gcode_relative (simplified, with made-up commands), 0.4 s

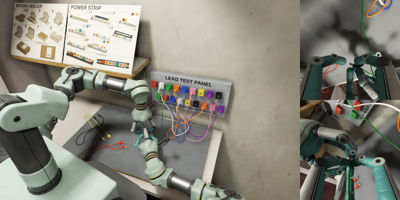R 507 118 119, 67 75 0, 0 0 -100, 6, tips 0 -11 132, 10 6 133, -9 6 132. L 520 130 116, 2 2 -100, 31 -95 -2, 23, tips 0 19 133, 16 -9 132, -17 -10 133. Base. Camera -52 -350 799, 66 50 -56, 57 -82 -6

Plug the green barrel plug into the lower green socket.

T1 G91 G1 X2.1 Y0.3 Z1.5 A0.0 B0.1 C-0.5 S0.0
T2 G91 G1 X-15.2 Y62.5 Z16.3 A0.0 B0.0 C0.0 S22.5
T2 M100 (middle) 1.3 -0.5 0.6
